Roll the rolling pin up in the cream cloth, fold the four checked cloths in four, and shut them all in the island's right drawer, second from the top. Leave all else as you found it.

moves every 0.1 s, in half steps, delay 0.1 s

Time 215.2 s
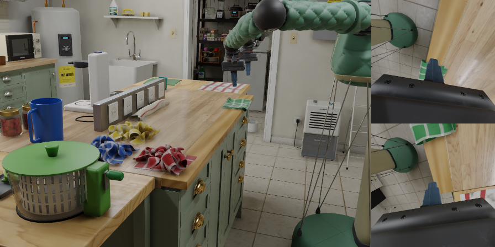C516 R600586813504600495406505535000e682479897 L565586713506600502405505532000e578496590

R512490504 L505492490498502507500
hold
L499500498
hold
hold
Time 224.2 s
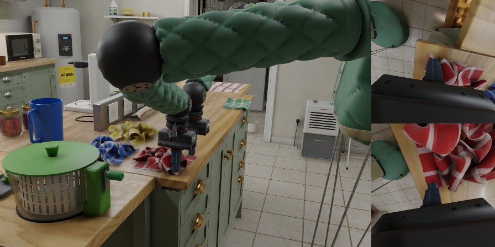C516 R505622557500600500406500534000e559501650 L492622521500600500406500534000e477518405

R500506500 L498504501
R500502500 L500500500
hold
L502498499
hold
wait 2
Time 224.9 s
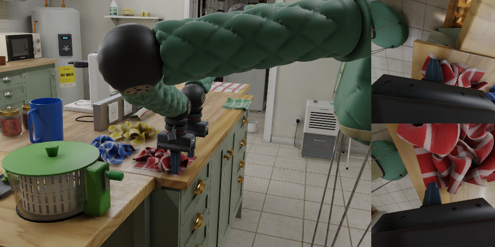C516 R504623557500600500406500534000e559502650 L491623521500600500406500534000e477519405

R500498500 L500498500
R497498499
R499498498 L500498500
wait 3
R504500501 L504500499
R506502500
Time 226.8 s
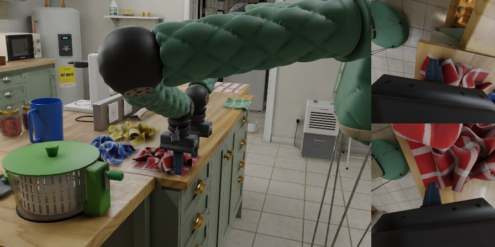C516 R509624560500600500406500534000e563501654 L495624521500600500406500534000e477520406

R534500520 L526500495
R535500522 L526500495
R535500522e531522521 L526500495
R535500522e542538528 L526500495
R534500520e536528523 L527500497
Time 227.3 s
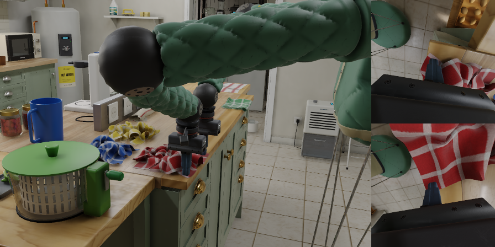C516 R517624565500600500406500534000e570502659 L501624520500600500406500534000e477520406

R535500522e530512519 L526500495
R532500518e522504514 L526500495
R520500510e511504507
R510500503e500504500 L508500497
Re494506496
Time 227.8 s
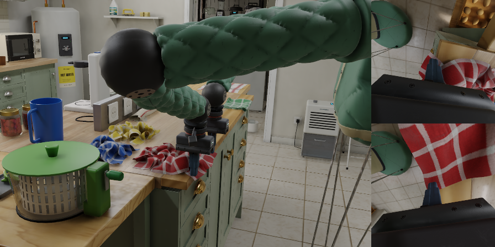C516 R524624570500600499406500534000e578505664 L506624519500600500406500534000e477521406

hold
L501500497
R502498499 L501498497
R502486499 L501486497
R501472497503498501510 L501472497500500500510
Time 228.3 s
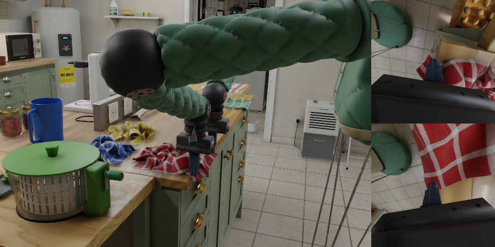C516 R524624570500600500406500534000e579505665 L506624519500600500406500534000e477521406

R502466499501490510507 L501468496505508507507
R503470501502482518504 L502472493512518515510
R510476505502476525500 L502474489516524520500
R516478509501474527511 L502476482516524522510
R521480512500476525500 L505480477514524523500
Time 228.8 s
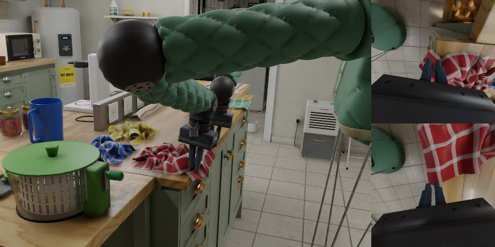C516 R526617572484599500403484519015e587502669 L506617517488599511413485547014e478517399

R524482513503476527505e573530532 L507482472514526523505e511488458
R524484513503476527500e578534534 L507484472516526520500
R526484514502476525505 L510484473516524520505
R525484510502474525500 L510484473516524522500
R524488507501474527505 L511488477516524522505
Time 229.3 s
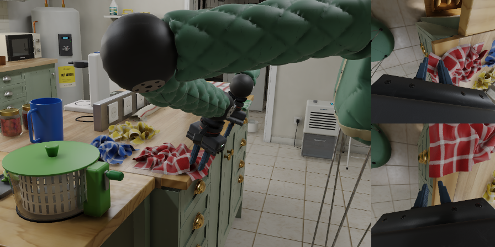C516 R532613576462592495408462497025e606506677 L508613510474592528431461561024e483515385

R520490502501476527500e570528518 L510490481516524520500
R516492498500478525503e571538515 L511492488516524520504
R509494497500484530500e568544512 L508496493519516523500
R505498496495494534504 L508498499525506523503
R504502494492500537500 L508502499529500522500
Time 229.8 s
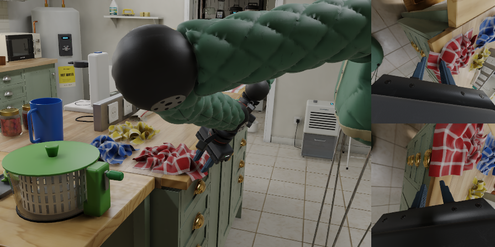C516 R535611576441579487422439483037e626516681 L510611508462579548451439563036e489522372

R506506492492500537503 L506506500529498522503
R506510492492500537500 L506510498529500524500
R504512494494500536503 L506514498529500524504e539564467
R504516494492500537500 L504518499529500524500e539564472
R504520494492500537504 L504520501531500523503e539564478
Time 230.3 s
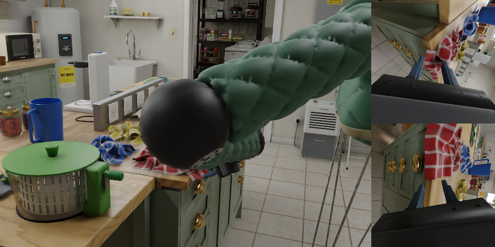C516 R536615574419555482446417488043e640530681 L511615508448556565466417544043e500539363

R505524496492500537500 L506524500531500523500
R502526495494500536503 L506526498529500524503
R502530495494500536500e503556484 L506530498529500524500
R502530495494500536500e496554482 L506530498529500524500
R503516497496500525500 L504518499518500515500
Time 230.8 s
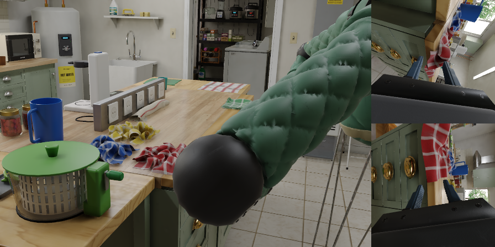C516 R537622574406528480472404494050e645541678 L513622509441528575482404522049e508553359

R503504497
hold
R501496497500500500500 L502498499501500502500
hold
hold
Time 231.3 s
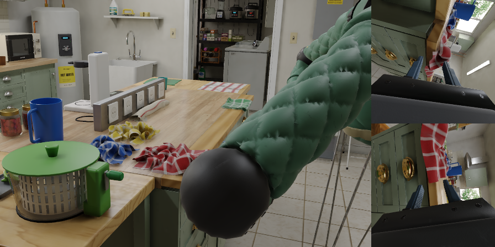C516 R537624574404521480480402496050e645546676 L513624509439521577487402516049e511557359

R502498499 L501496497
hold
hold
L501498496
hold
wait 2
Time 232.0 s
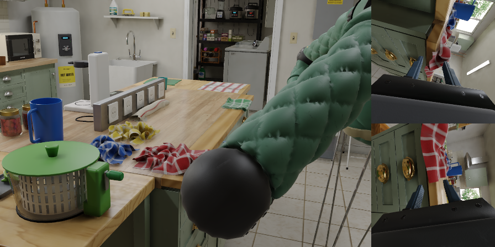C516 R537624574404521480480402495050e645546676 L513623508439521577487402516049e511557359

R494500496 L496500506494500494500
R487502494 L489504512487500488503
R483502495499500498500 L486506515483500487500
R483502495501500497497 L486506515483500487500e468478528
R483502495501500497500 L486506515483500487500
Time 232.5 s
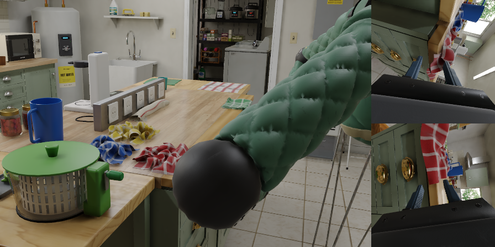C516 R534624573405522480479402496050e643547676 L510625511441532574480405525052e508555361

R483502495 L488506515482500485500
R485502495 L488506515482500485500
R485504495501500497500 L488504515483500487503
R485504495 L486506515483500487500
R485502495 L488506513483500487500
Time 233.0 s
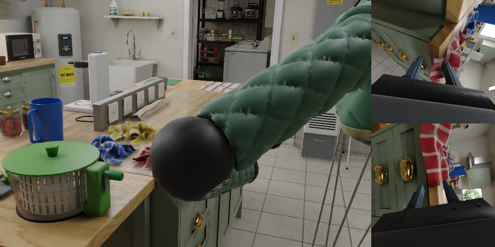C516 R529626572405524480477403495047e639548675 L507627515446551568469414540055e500549368

R488500496499500498500 L494506506
R489498498 L498504501497500497500
R490498497501500497500 L503506497e494498508
R490498497501500497497 L501504497
R489498498e478498499 L501506497
